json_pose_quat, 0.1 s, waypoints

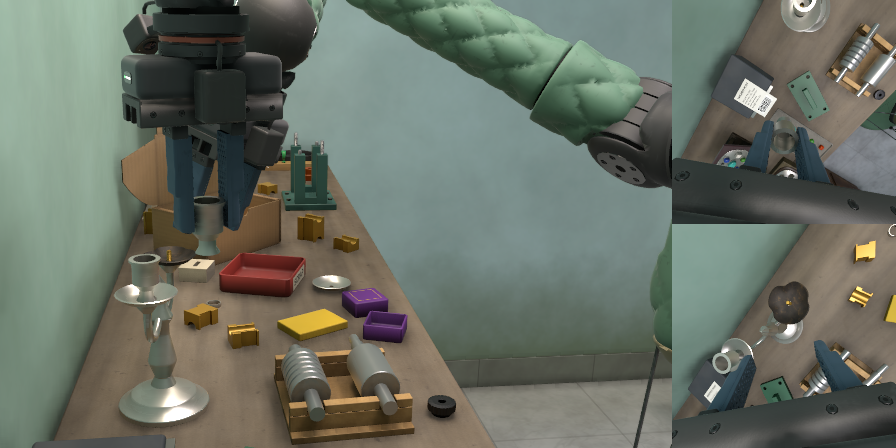R 755 -249 209, 30 -14 -95, -85 -49 -20, 70. L 836 -52 273, 0 -1 -100, -100 3 0, 26. Base. Camera 1060 519 436, -50 -83 -27, -86 51 2
{"right": {"position": [0.755, -0.249, 0.209], "rotation": [0.018, -0.846, 0.506, -0.164], "gripper": 0.070}, "left": {"position": [0.836, -0.052, 0.273], "rotation": [0.004, 0.698, -0.716, 0.001], "gripper": 0.026}, "base": [0.000, 0.000, 0.000]}

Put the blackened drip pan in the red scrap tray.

{"right": {"position": [0.762, -0.266, 0.211], "rotation": [0.019, -0.815, 0.567, -0.117], "gripper": 0.071}, "left": {"position": [0.837, -0.044, 0.274], "rotation": [0.002, 0.696, -0.718, 0.000], "gripper": 0.023}, "base": [0.000, 0.000, 0.001]}
